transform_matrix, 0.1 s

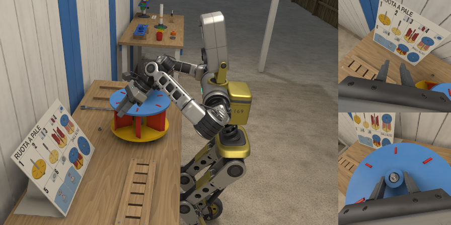R 414 38 1062, 57 48 -67, 64 -77 0, 47. L 454 376 1161, 60 23 -77, 36 -93 0, 30. Base. Camera 251 1418 1766, 1 -87 -50, -100 -5 6
right matrix: 0.514 0.637 0.574 0.414 0.424 -0.771 0.475 0.038 0.745 -0.001 -0.667 1.062; gripper: 0.047
left matrix: 0.716 0.357 0.600 0.454 0.275 -0.934 0.228 0.376 0.642 0.002 -0.767 1.161; gripper: 0.030
base: 0.000 0.000 0.000

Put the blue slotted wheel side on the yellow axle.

right gripper: 0.074
